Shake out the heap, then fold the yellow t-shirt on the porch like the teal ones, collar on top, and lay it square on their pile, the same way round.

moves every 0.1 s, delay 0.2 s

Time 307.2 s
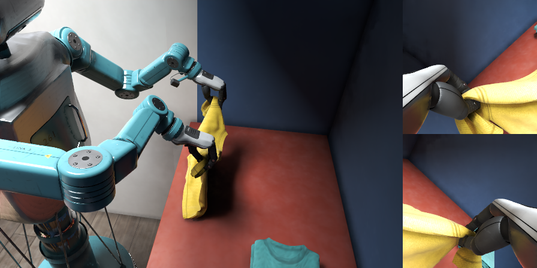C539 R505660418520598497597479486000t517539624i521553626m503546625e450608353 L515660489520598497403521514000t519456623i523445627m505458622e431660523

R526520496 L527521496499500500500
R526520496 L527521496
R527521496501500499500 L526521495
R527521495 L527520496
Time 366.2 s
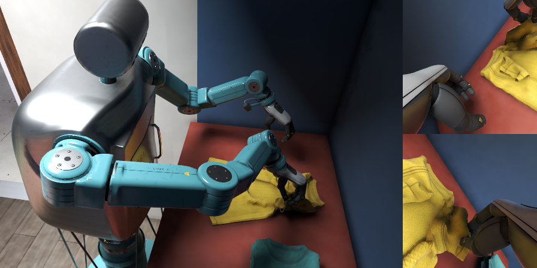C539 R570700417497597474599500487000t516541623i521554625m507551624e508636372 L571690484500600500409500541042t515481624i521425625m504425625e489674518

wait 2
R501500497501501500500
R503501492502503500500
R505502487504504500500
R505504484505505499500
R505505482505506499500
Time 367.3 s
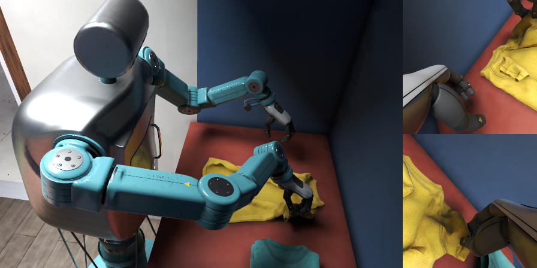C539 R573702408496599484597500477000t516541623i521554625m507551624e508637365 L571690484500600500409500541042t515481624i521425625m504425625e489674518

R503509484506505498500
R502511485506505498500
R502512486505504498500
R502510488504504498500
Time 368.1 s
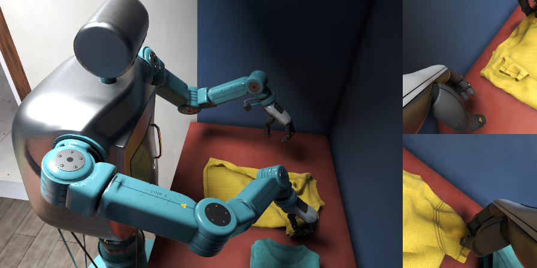C539 R575710398500600499594500465000t516541623i521554625m507551624e506643352 L571690484500600500409500541042t515481624i521425625m504425625e489674518

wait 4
R501499500
hold
hold
hold
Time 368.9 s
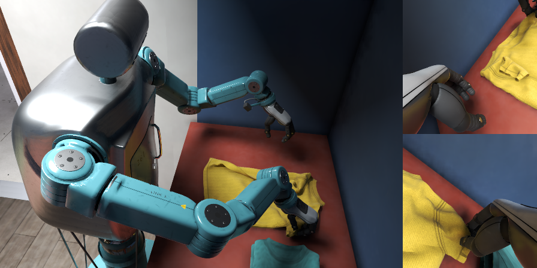C539 R575710398500600500594500465000t516541623i521554625m507551624e506643352 L571690484500600500409500541042t515481624i521425625m504425625e489674518

R499505499
R498510498
R498512497
R499510497t504533482
R500506498t503525488i498481491m498492496
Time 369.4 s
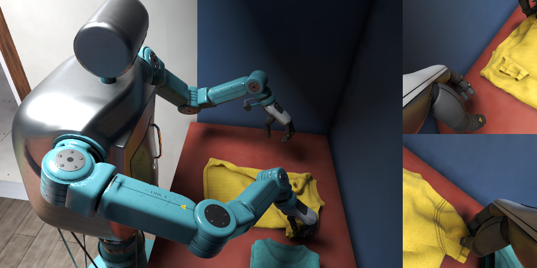C539 R575711397500600500594500465000t516541623i521554625m507551624e505644352 L571690484500600500409500541042t515481624i521425625m504425625e489674518

R501502499t500509497i499493497m498499499
R502500499t499494501i499505500m498508501
R502500499t499495502i498504500m498507501
R502500500t499488502i499509500m498512501
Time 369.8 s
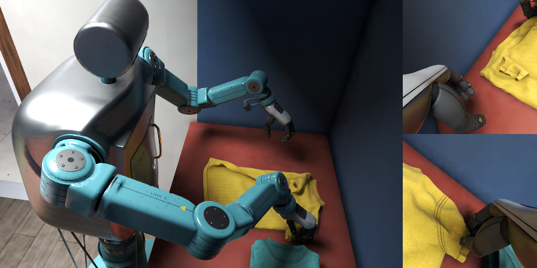C539 R575714396500600500594500465000t516541623i523554625m506551624e505645352 L571690484500600500409500541042t515481624i521425625m504425625e489674518

R502500500t500494501i500504500m499504500
R502500499t500493500i500507500m500507500
R502500499t500499500i500501500m501501500
R502500499t500494500i500506500m500506500
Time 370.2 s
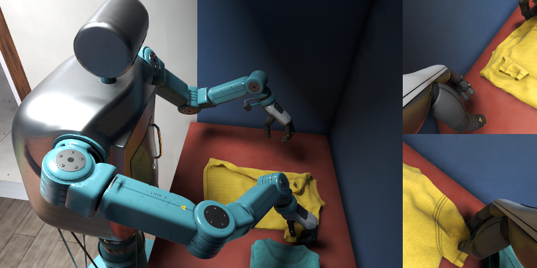C539 R576714396499600500594500465016t515531625i521562625m504562625e505645352 L571690484500600500409500541042t515481624i521425625m504425625e489674518

R502500500t500498500i500502500m500501500
R503500500t500493500i500507500m500506500
Rt500494500i500506500m500506500
Rm500505500
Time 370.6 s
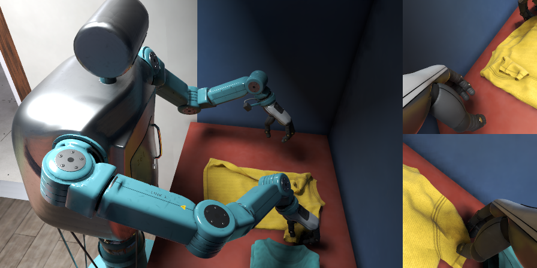C539 R576715396499600500594500465024t515528625i521566625m504566625e505645353 L571690484500600500409500541042t515481624i521425625m504425625e489674518

hold
R500500499
hold
hold
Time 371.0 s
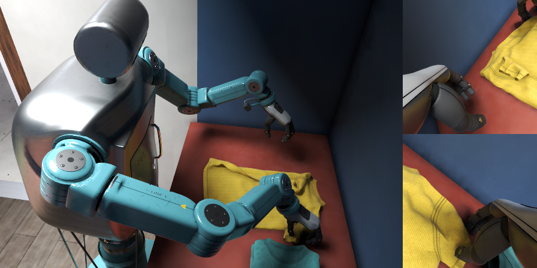C539 R577714396500600500594500465036t515522625i521572625m504572625e505645353 L571690484500600500409500541042t515481624i521425625m504425625e489674518

hold
R500490501t500499500i500501500m500502500
R499480502t500498500i500502500
R498473504500498500500t500497500i500503500m500503500
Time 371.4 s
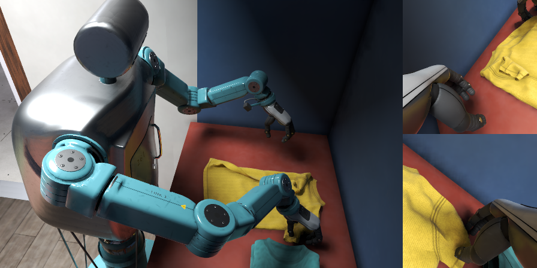C539 R577714395499600500594501465036t515521625i521572625m504572625e505645353 L571690484500600500409500541042t515481624i521425625m504425625e489674518

R496470507500495500500
R493471510500490500500
R490473513500485500500
R487477516500483501500
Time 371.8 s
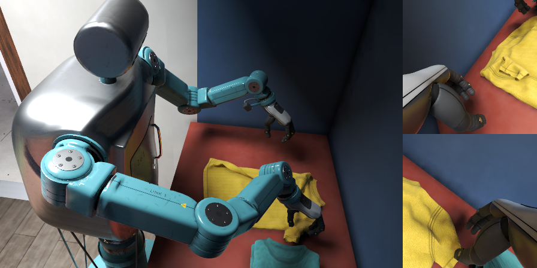C539 R576702398500600500595500470042t515519625i521575625m504575625e506640350 L571690484500600500409500541042t515481624i521425625m504425625e489674518

R485480521500483501500
R482484525500483500500
R479488526500483500500
R481493522500486501500
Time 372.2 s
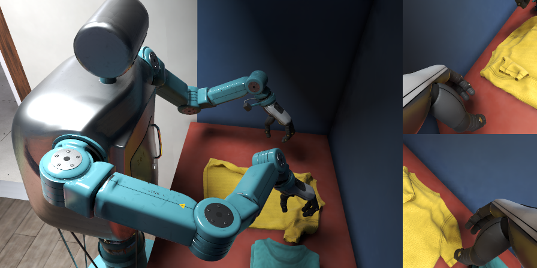C539 R570693406500600500600500494042t515518625i521575625m504575625e507634345 L571690484500600500409500541042t515481624i521425625m504425625e489674518

R486497517500490501500
R493499510501495500500e500504501
hold
R499500500
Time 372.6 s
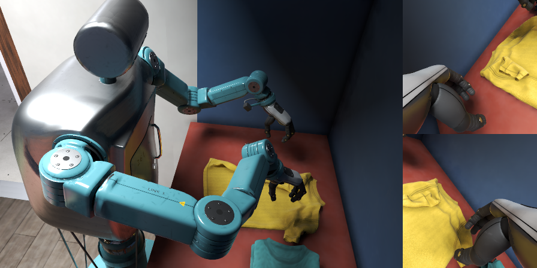C539 R563690413500600499599500512042t515518625i521575625m504575625e507632345 L571690484500600500409500541042t515481624i521425625m504425625e489674518

hold
hold
R501500500 B499500500
B491498500
B477495500
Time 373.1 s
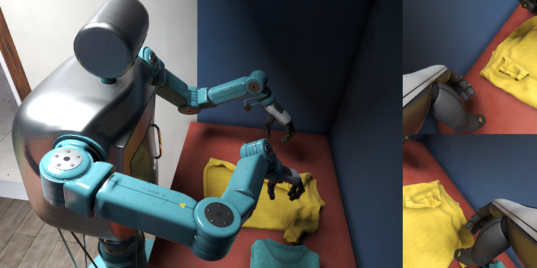C539 R562690415500600500599500513042t515518625i521575625m504575625e507633345 L571690484500600500409500541042t515481624i521425625m504425625e489674518

B462492500
B452490500
B449489500
B452490501
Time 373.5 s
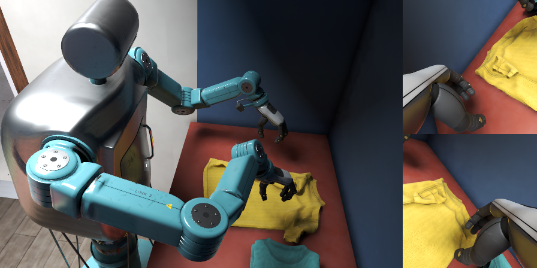C539 R554690414500600500599500513042t515518625i521575625m504575625e497633344 L561691484500600500409500541042t515481624i521425625m504425625e480674518

B461492501
B474494500
hold
hold
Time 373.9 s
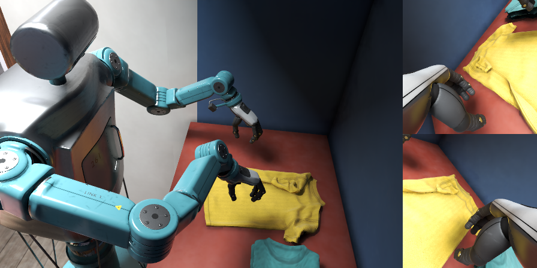C539 R533690413500600500599500513042t515518625i521575625m504575625e476633343 L541690483500600500409500541042t515481624i521425625m504425625e458674516

hold
hold
hold
hold
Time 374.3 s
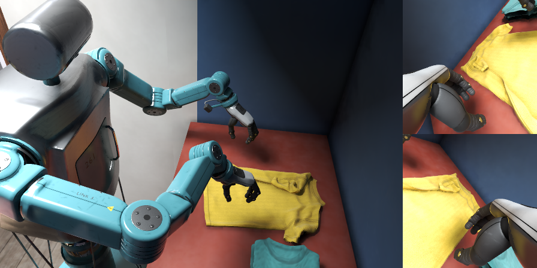C539 R529690413500600500599500513042t515518625i521575625m504575625e474633343 L537691482500600500409500541042t515481624i521425625m504425625e456674516

hold
hold
hold
L492500499500503500500
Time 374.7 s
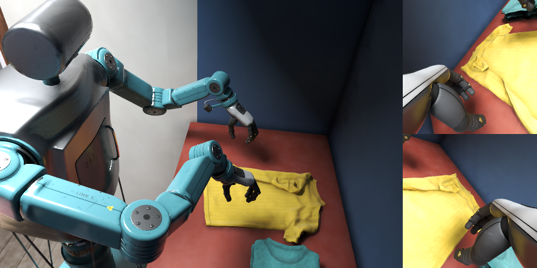C539 R529690413500600500599500513042t515518625i521575625m504575625e474633343 L537690483500600500409500541042t515481624i521425625m504425625e456674516

L483501498500507500500i500501500
L475502497500511500500
L470504496500514500500t500499500
L470506496500515500500m500501500
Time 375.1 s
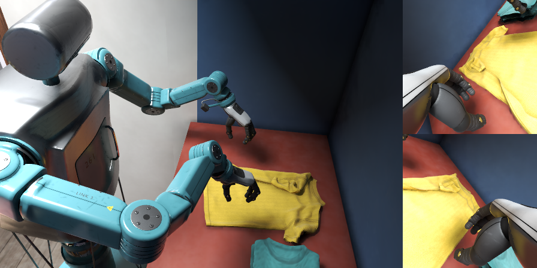C539 R529690413500600500599500513042t515518625i521575625m504575625e474633343 L535690482500600500410500544042t515481624i521425625m504425625e454674518

L473508497500515500500i500501500
L477509497500515501500
L481510498500515501500
L489507499
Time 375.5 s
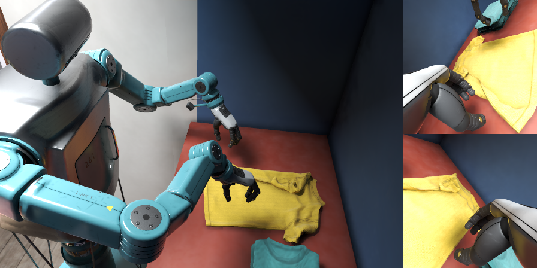C539 R529690413500600500599500513042t515518625i521575625m504575625e474633343 L522693480501600500423501563040t515481624i521426625m504426625e445675523

L496503500499503500500
hold
hold
L496506499500506501500
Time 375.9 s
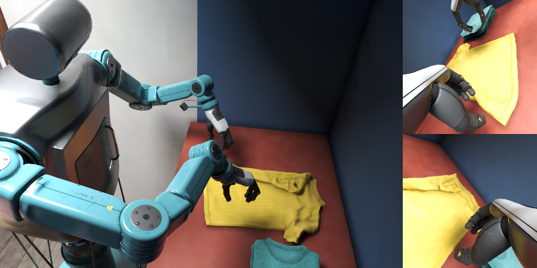C539 R529690413500600500599500513042t515518625i521575625m504575625e474633343 L516696480501600500432501573039t515481624i521426625m504426625e441675525

L492512499500512500500t500499500i500501500
L493517499500513500500m500501500
L496520500500511500500
L499521500500507500500
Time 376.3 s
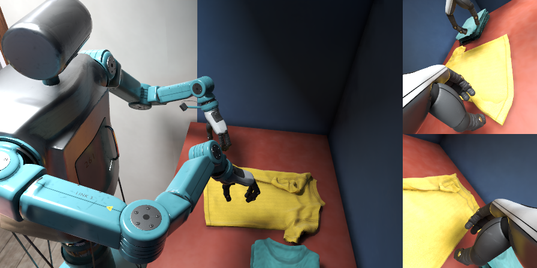C539 R529690413500600500599500513042t515518625i521575625m504575625e474633343 L515697479500600500437500577039t515481624i521426625m504426625e440674526

L499519500
L500512499
hold
L500500500
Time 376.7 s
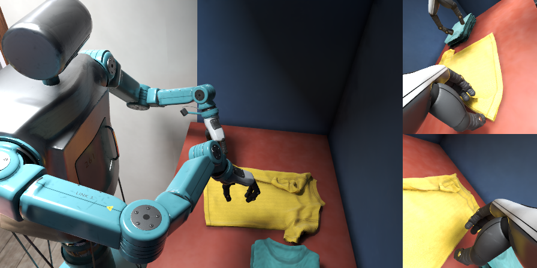C539 R529690413500600500599500513042t515518625i521575625m504575625e474633343 L514706479500600499448500585038t516480624i521427625m504427625e439675525

hold
hold
hold
L501509501500506500500
L502517503500511500500
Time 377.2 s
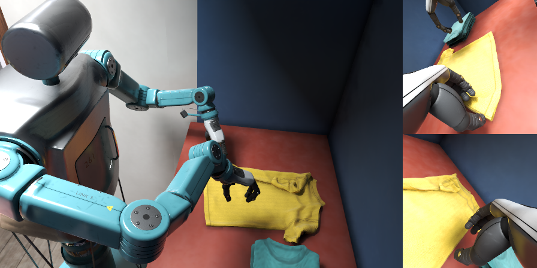C539 R529690413500600500599500513042t515518625i521575625m504575625e474633343 L513707479500600500448500585038t516480624i521427625m504427625e439676525

L502519502500508500500i500499500e503503495
L501517501
L500513500
L500510500
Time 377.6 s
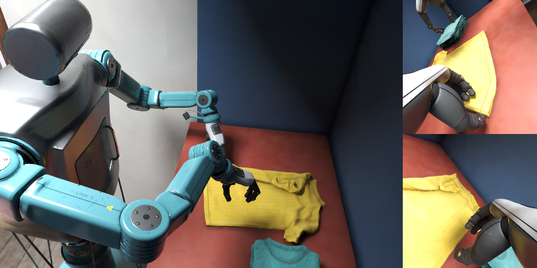C539 R529690413500600500599500513042t515518625i521575625m504575625e474633343 L514712480500600500456500590038t516480624i521427625m504427625e440676524

hold
hold
hold
L500502500t500499500i500501500
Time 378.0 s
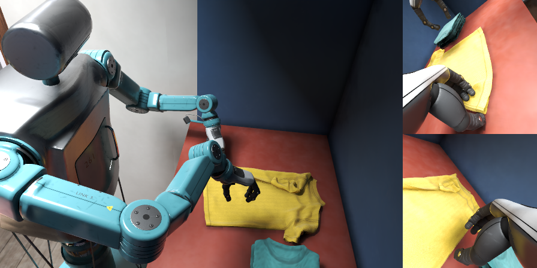C539 R529690413500600500599500513042t515518625i521575625m504575625e474633343 L514717480500600499457501590038t516480624i521427625m504427625e439677523

L500502499t500493499i500504500m500502500
L500502498t500498500i500502500
L501502498t500496500i500505500m500504500
Lt499497500i500505500m500504500
L500502499m500504500
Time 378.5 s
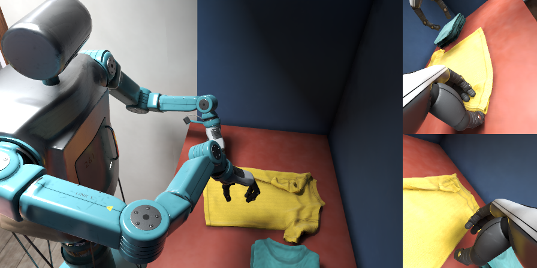C539 R529690413500600500599500513042t515518625i521575625m504575625e474633343 L514717479500600499457501590032t516476624i521429625m504429625e439677523

L500502499t500496500i500505500m500504500
L500502499i500505500m500504500
L500502499t500496500i500505500m500504500
L500502499t500496500i500505500m500504500
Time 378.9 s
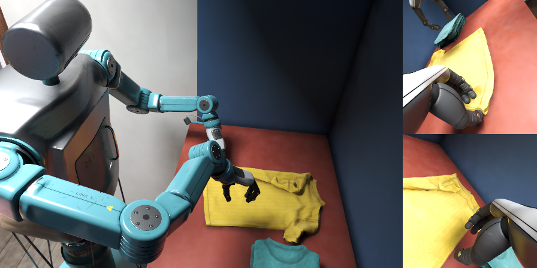C539 R529690413500600500599500513042t515518625i521575625m504575625e474633343 L515717479500600499457501590023t515472624i521434625m504435625e440677523

L501502499t500496500i500504500m500504500
L501502499t500496500i500505500m500504500
L500502499t500496500i500504500m500504501
L500502499t500496500
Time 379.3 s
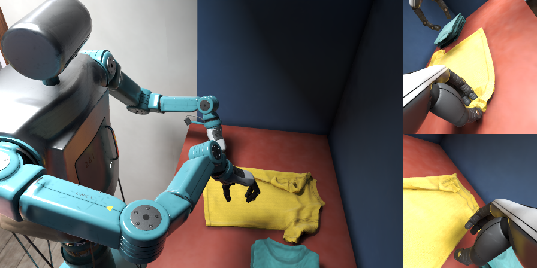C539 R529690413500600500599500513042t515518625i521575625m504575625e474633343 L515717478500600499457501590015t515468624i521439626m504439625e440677522

Lt501491498i500507498m500503499
Lt502478492i499516494m500507497
Lt504470485i498522490m501511495
Lt504467482i498523488m501511494
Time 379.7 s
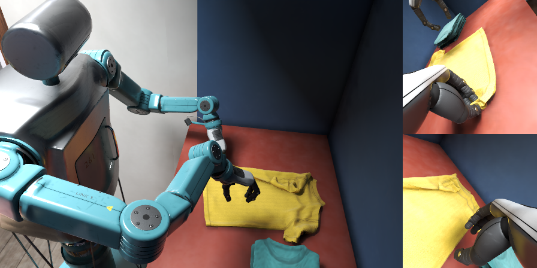C539 R529690413500600500599500513042t515518625i521575625m504575625e474633343 L515717477500600499457501590002t516461623i521445625m504444625e441678522

Lt504466481i498524487m501511494
Lt504466481
Li498525487
L500502500m499511495
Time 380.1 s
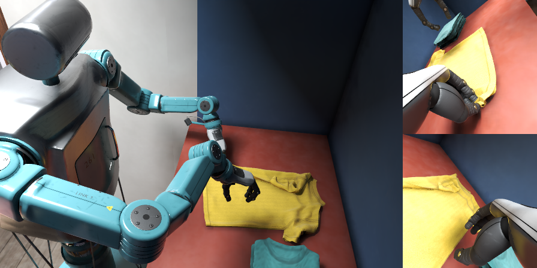C539 R529690413500600500599500513042t515518625i521575625m504575625e474633343 L515717477500600499457501590000t516460623i521446625m505446624e441678522

Lt505466481
hold
Lt505465481i498526487m501511495
hold
Lm501512494
Li497526486
L498499500501500501500t504464480
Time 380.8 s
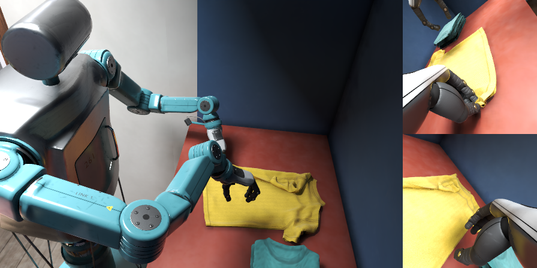C539 R529690413500600500599500513042t515518625i521575625m504575625e474633343 L516717477500600499457501590000t516461624i521446625m505446624e441677522

L497496499502500501500
L497491498503500501500
L497487496503500501500
L496486496503500501500
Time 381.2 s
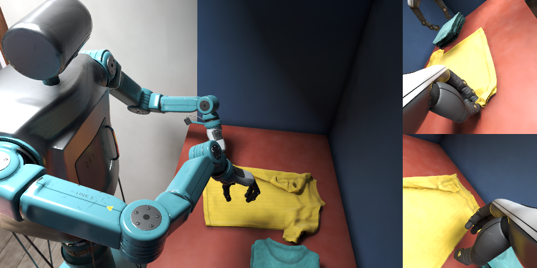C539 R529690413500600500599500513042t515518625i521575625m504575625e474633343 L515716477499600501456499590000t516461624i522446625m505447624e441677522

L496487495504500502500
L496487493505500503500
L496487491505500503500
L497488489505500503500
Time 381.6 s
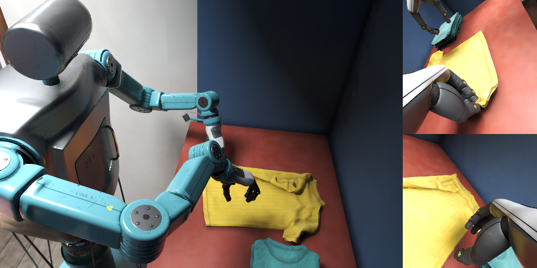C539 R529690413500600500599500513042t515518625i521575625m504575625e474633343 L513710475497600507457493590000t516461624i522446625m505447624e443676523

L497491488505500503500
L497496488506500503500
L497499487507501503500
L498500486507501504500
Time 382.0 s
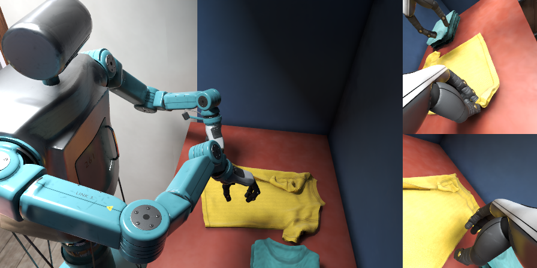C539 R529690413500600500599500513042t515518625i521575625m504575625e474633343 L512706472493599513457485589000t516461624i522446625m505447624e448675521

L498502485507500504500
L498504487506499503500
L499504490504500502500
hold
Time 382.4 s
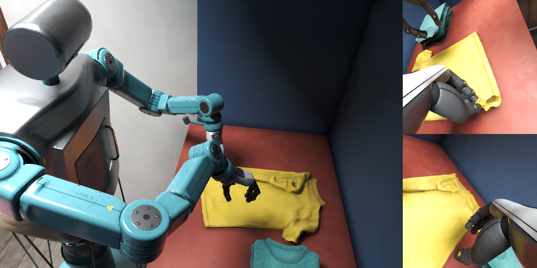C539 R529690413500600500599500513042t515518625i521575625m504575625e474633343 L510706465488596525459472587000t516461624i522446625m505447624e454675516

L500500499501500500500
hold
hold
hold
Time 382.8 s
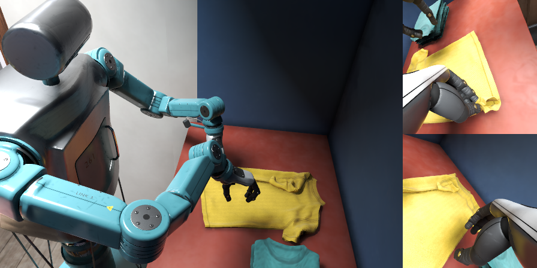C539 R529690413500600500599500513042t515518625i521575625m504575625e474633343 L510707464486595528459469586000t516461624i522446625m505447624e456675514

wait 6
L500501497501500500500
L499503494502500501500
L499504490503500502500
L498505489504500502500
L499506489504500501500
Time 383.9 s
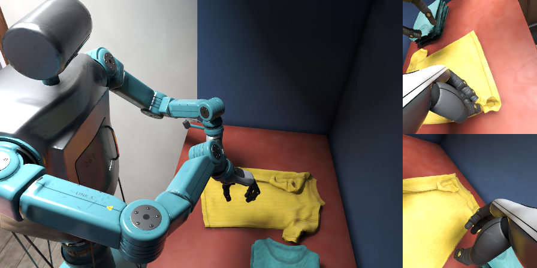C539 R529690413500600500599500513042t515518625i521575625m504575625e474633343 L510707463486595529459468585000t516461624i522446625m505447624e457675512

L499508489503500501500
L499509490503500501500
L499509491502500501500
L499508493501500501500
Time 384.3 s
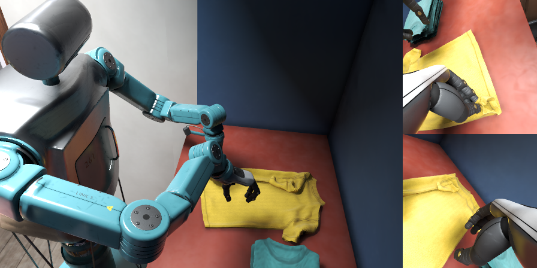C539 R529690413500600500599500513042t515518625i521575625m504575625e474633343 L509710458484593534460462583000t516461624i522447625m505447624e459676508

L499506495
L500503497499500500500t503472487i498519491m499508496
L501500498498500499500t500489496i499506497m499501499
L501499499497500498500t499504501i500495500m499493501
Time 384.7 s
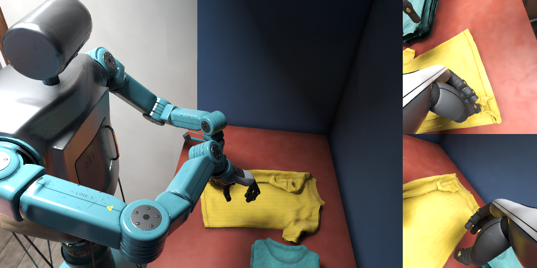C539 R529690413500600500599500513042t515518625i521575625m504575625e474633343 L509713455483592536460460583000t516461624i522447625m505447624e460677505

L500499499496500498500t500503501i502497500m500495501
L500499499496500498500t500510501i501491500m500490501
L501499499496500498500t500505500i500496500m500497500
L501499499496500498500t500507500i500493500m500494500
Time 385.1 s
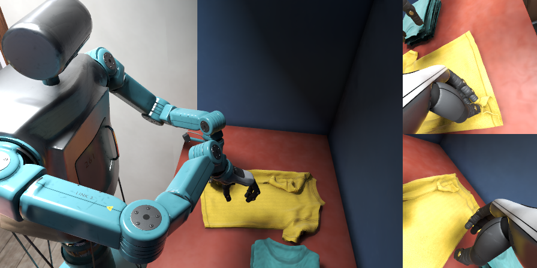C539 R529690413500600500599500513042t515518625i521575625m504575625e474633343 L509713454484593532459464584005t515463624i521443625m504442625e458678506

L500499499496500498500t500502500i500498500m500499500
L500499499496500498500t500507500i500493500m500493500
L500499499496500498500t500502500i500498500m500498500
L501499499497500499500t500507500i500493500m500493500
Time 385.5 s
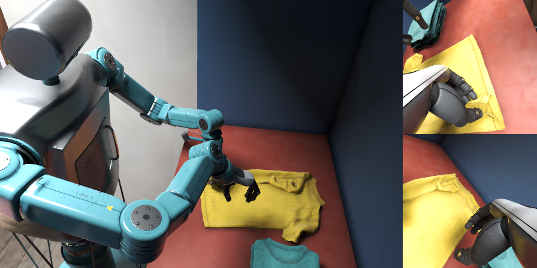C539 R529690413500600500599500513042t515518625i521575625m504575625e474633343 L510713454487596526458471586019t515470624i521436625m504436625e456678507

L500499499498500499500
hold
L500500500499500500500
hold
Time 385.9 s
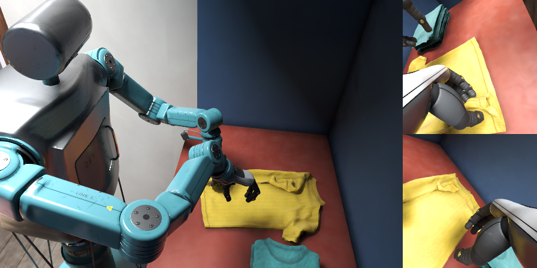C539 R529690413500600500599500513042t515518625i521575625m504575625e474633343 L510712453489597522458475587031t515476624i521430625m504430625e455679508

hold
L500499500
L500491501499498499500t500502500i500498500m500498500
L501482501497496498500t500503500e498500501
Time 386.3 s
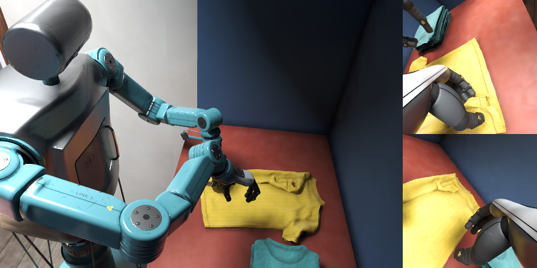C539 R529690413500600500599500513042t515518625i521575625m504575625e474633343 L510712453489597521458476587034t515478624i521428625m504428625e455679509

L502475503495493497500t500504500i500497500m500497500e497500503
L504472506494490497500e497499505
L508473511495488496500e498498507
L512476515495487496500e499497507
